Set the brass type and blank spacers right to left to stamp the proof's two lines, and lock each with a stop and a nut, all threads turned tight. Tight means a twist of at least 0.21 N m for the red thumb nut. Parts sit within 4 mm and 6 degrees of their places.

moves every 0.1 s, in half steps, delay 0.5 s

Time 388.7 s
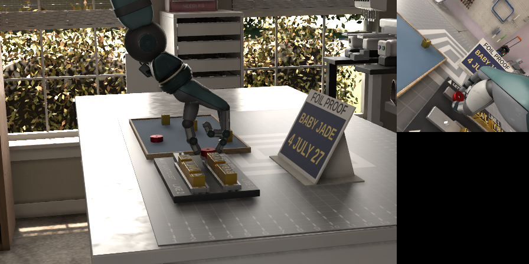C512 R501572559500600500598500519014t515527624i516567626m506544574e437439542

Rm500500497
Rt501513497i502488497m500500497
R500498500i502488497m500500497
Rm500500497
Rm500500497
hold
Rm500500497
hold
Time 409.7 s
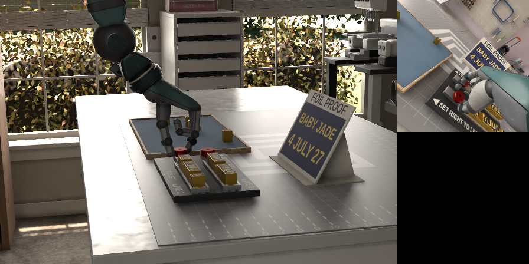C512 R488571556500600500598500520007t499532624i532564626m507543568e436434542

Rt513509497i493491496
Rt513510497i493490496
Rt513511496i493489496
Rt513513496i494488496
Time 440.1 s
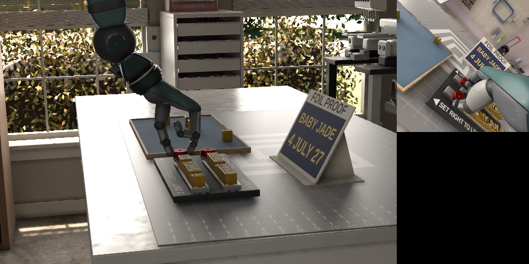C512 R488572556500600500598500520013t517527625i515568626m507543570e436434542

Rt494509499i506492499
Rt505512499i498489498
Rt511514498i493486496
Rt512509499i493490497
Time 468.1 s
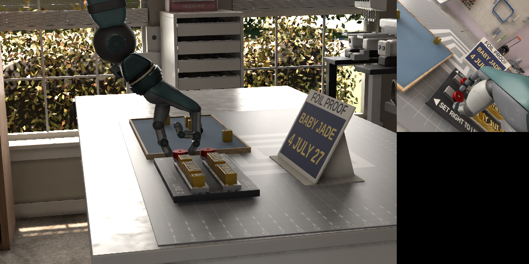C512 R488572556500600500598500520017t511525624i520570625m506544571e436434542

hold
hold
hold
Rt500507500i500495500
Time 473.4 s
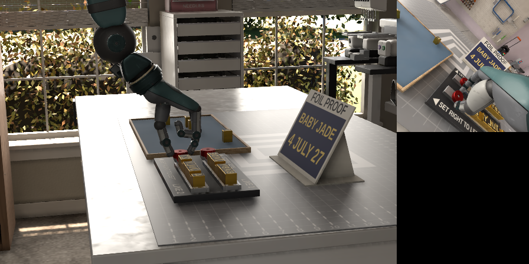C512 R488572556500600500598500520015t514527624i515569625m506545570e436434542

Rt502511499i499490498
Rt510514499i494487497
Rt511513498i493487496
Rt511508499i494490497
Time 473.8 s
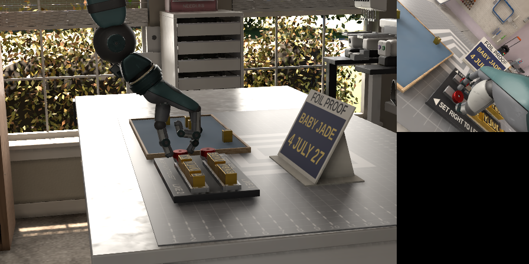C512 R488572556500600500598500520012t501529624i528567625m506545570e436434542

Rt512508499
hold
Rt513508498i494490496
Rt514509498
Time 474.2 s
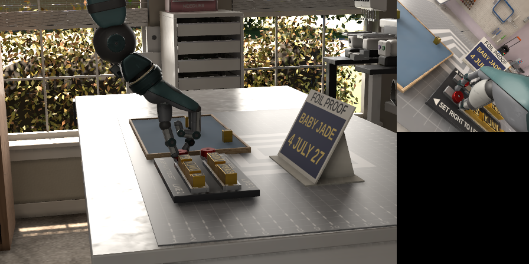C512 R488572556500600500598500520001t501536624i529561625m506545570e436434542

Ri494490496
Rt515510498i495489496
Ri496489496
Rt514510497i496489496
Rt510506498i498492497
Rt507497500i500501499
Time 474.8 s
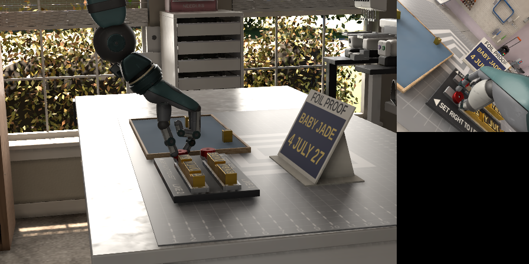C512 R488572556500600500598500520005t502535623i524563625m506545570e436434542

Rt505492502i501506500
Rt506493502i500505500
Rt505495501i497504500
Rt506497500i495502500
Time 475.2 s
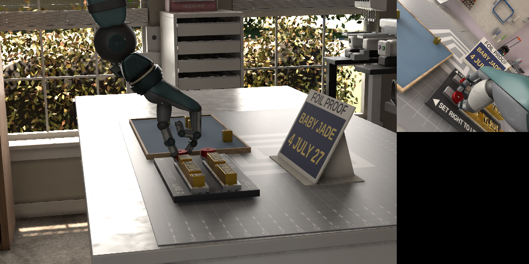C512 R488572556500600500598500520006t503534623i521564625m506545570e436434542

Rt506498500i494501500
Rt499500500i501500500
Rt499500500i501499500m500499502
Rt502499500i499499500m500499504
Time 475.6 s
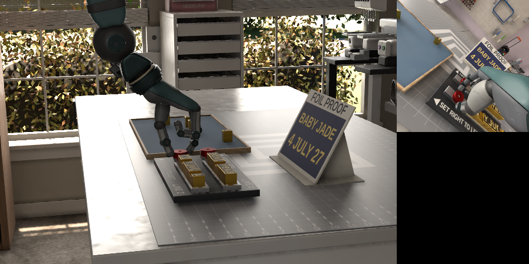C512 R488572556500600500598500520016t509526624i521570625m506545570e436434542

Rm500499504
Rt503505500i498498500
R500500500t501505500i499497500
Rt500505500
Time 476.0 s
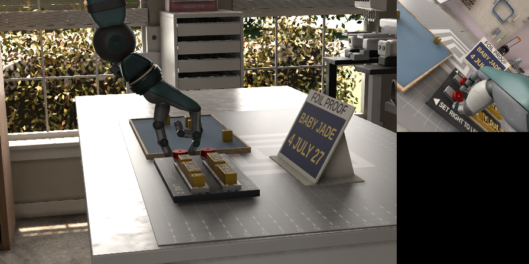C512 R488572556500600500598500520018t512525624i518571625m506545570e436434542

Rt500502500i500496500
Rt500499500i500499500
Rt500505499i500497500
Rt501510497i501492498m500500497
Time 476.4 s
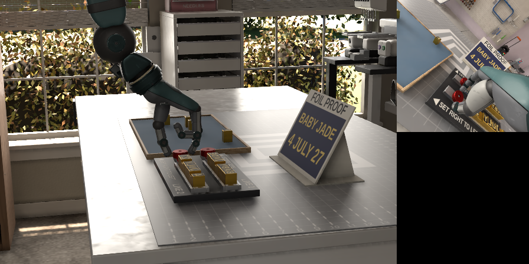C512 R488572556500600500598500520015t515527624i515570625m506544574e436434542

Rt501514496i502488497
Rm500500497
Ri502488497m500500497
Ri501488497m500500497
Rm500500497
Rm500500497
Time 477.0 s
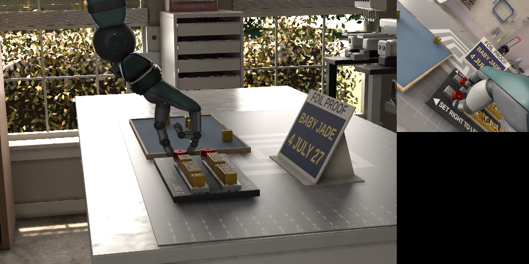C512 R488572556500600500598500520011t516530624i515567625m506544572e436434542

hold
Rt501513497m500500497
hold
hold
Rm500501498
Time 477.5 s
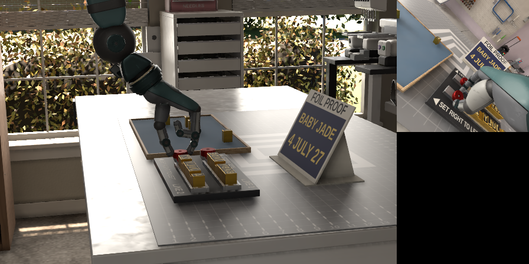C512 R488572556500600500598500520011t516530624i515567625m507544568e436434542

hold
hold
hold
hold
hold
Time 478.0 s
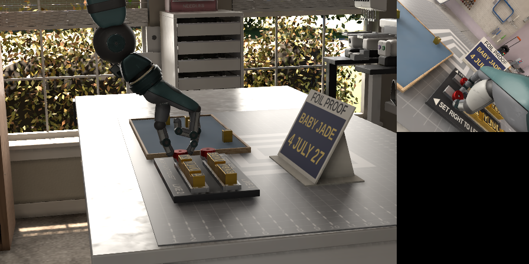C512 R488572556500600500598500520011t516530624i515567625m507544563e436434542

Rt501507498i501493498m500500501
Rt500496500i500504500m500500502
Rt498495500i501505500m500500503
Rt493497500i507503500m500500503
Rt487502500i513498500
Rt485507500i515494500m500500502
Rt490508500i510492500
Rt499510500i502491499m500500502
Rt507513499i495488497
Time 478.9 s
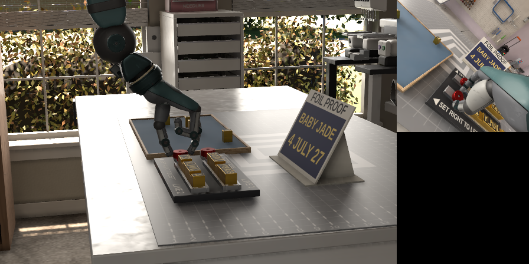C512 R488572556500600500598500520017t514526624i516570625m507545565e436434542

Rt511514498i492486496
Rt512509499i494490497
Rt512508499i494490497
Rt513508498i494490496
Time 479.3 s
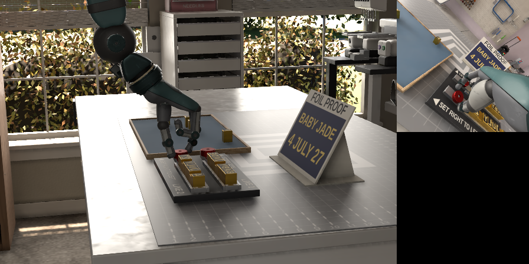C512 R488572556500600500598500520008t499532625i532564625m507545567e436434542

Rt513509498i493490496m500500501
Rt515509497i493490496
Rt516510497i493490496
Rt517511497i494489496
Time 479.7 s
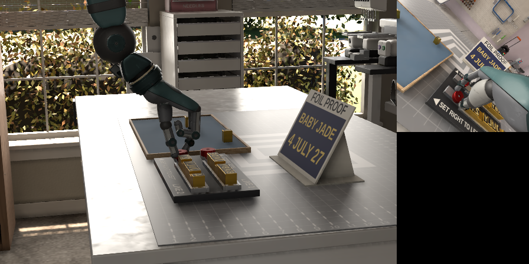C512 R488572556500600500598500520002t502536625i528561625m507545569e436434542

Rt517512497i495488496
hold
Rt513496501i496503500
Rt513492501i498506500
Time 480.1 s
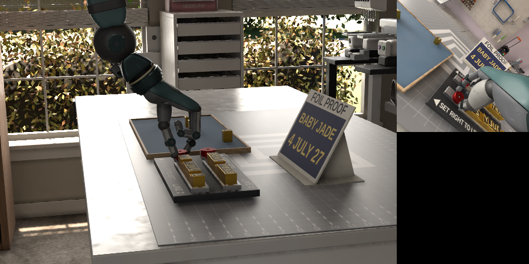C512 R488572556500600500598500520005t502534623i522563625m507545569e436434542

Rt511492501i499507500
Rt500497500i504503500
Rt490501500i511499500
Rt485506500i515495500
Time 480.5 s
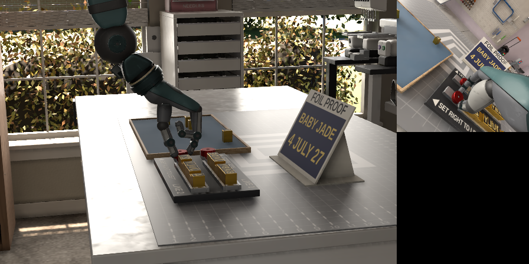C512 R488572556500600500598500520006t504533623i516564625m507545569e436435542

Rt486508500i513493500
Rt494509500i505492499
Rt504512499i497489498
Rt511514498i493486496
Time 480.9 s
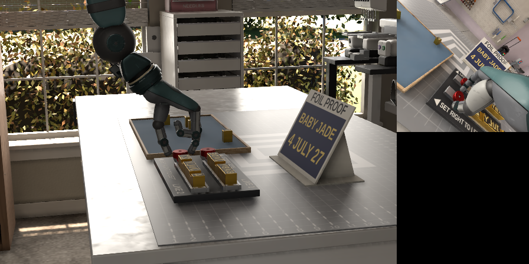C512 R488572556500600500598500520017t511526624i520571625m507545570e436434542

Rt513509499i494489497
Ri494490497
hold
Rt512509499i494490497
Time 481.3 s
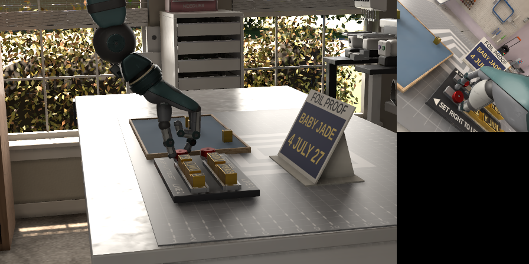C512 R488572556500600500598500520003t500535625i530561625m507545570e436434542

Rt513509498i494490496
Ri494490496
Rt515510498i494490496
Rt515510498
Rt515510497i496489496
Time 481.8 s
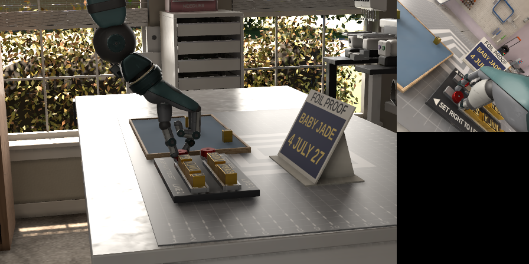C512 R488572556500600500598500520003t502535624i528561625m507545570e436434542

Rt511511497
Rt509505499i498494498
Rt507496501i500503499
Rt506492502i501506500
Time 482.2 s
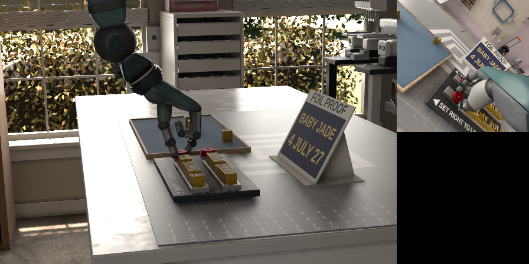C512 R488572556500600500598500520005t502534624i523563625m507545570e436434542

Rt507493501i500506500
Rt505496500i497504500
Rt506498500i495502500
Rt506499500i494501500
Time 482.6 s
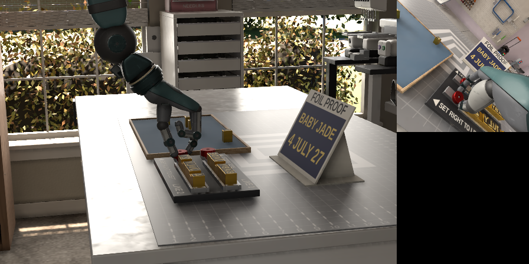C512 R488572556500600500598500520008t503532623i521565625m507545570e436434542

Rt499500500i501500500
Rt500499500i500499500m500499503
Rt501498500i498499500m500499505
Rt503496500i497501500
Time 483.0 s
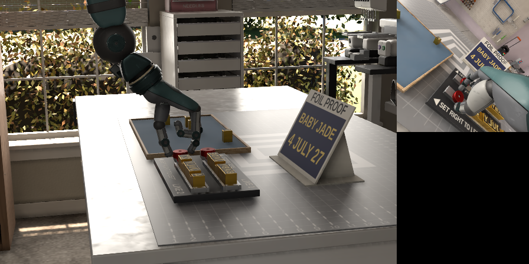C512 R488572556500600500598500520017t511526624i519571625m507545570e436434542

Rt502497500
R499500503
hold
hold
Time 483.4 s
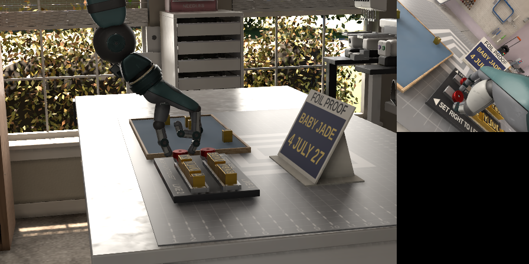C512 R488572556500600500598500520018t513525624i517571625m507544572e436434542

Rt500503500i500499500
Rt500505500i500496500
Rt500505500
Rt500505500i500496500
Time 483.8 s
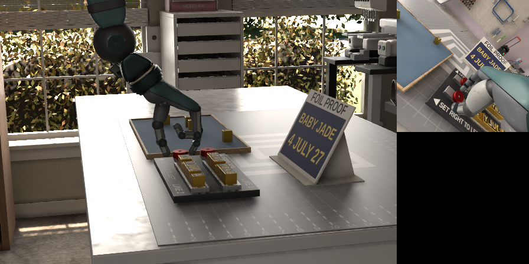C512 R488572556500600500598500520021t515522624i515572625m507544574e436434542

Rt500504500i500496500
Rt500504500i500496500
R500500500t500501500i500499500
Rt500506498i501494498m500500498
Rt501511497i502489497m500500497
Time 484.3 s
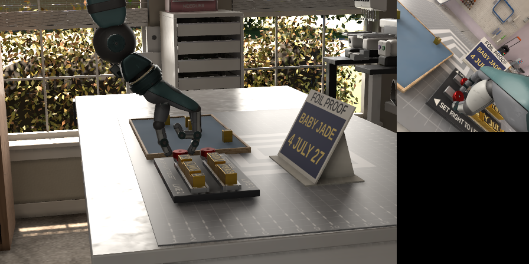C512 R488572556500600500598500520014t515527624i515569625m507544574e436434542

Rt501512497i502488497m500500497
Rt501512497i501488497m500500497
Rm500500497
Rm500500497
Rm500500497
hold
Rm500500497
hold
